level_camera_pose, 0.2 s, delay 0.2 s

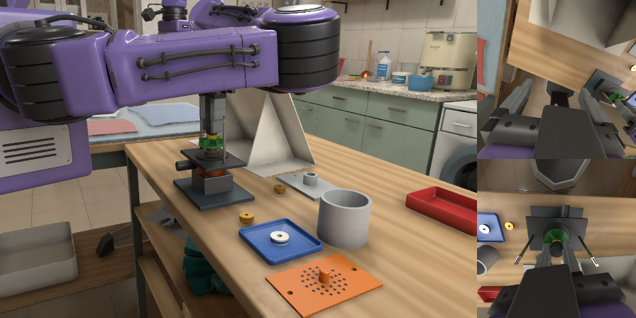R -53 171 757, 0 100 0, -66 0 75, 25. L -171 69 1007, 0 100 0, 68 0 -74, 94. Base. Camera 328, 1 31 95, 100 -2 0
R487543439500600500434500575025 L457517502500600500568500426094 B500500500

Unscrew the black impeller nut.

R487543439500600500402500480000
